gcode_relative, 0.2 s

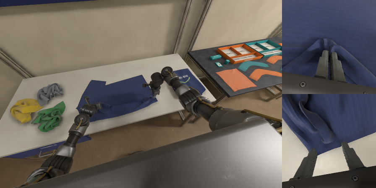R 595 -245 885, 13 0 -99, 99 2 13, 54. L 625 240 845, 64 1 -77, 2 -100 0, 6. Base. Head -14 54. Camera 121 -18 1601, 57 -14 -81, -25 -97 0

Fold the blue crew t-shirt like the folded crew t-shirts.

T1 G91 G1 X0.8 Y4.6 Z-14.2 A-0.2 B1.6 C0.0 S53.6
T2 G91 G1 X0.0 Y0.0 Z0.0 A0.0 B0.0 C0.0 S6.7
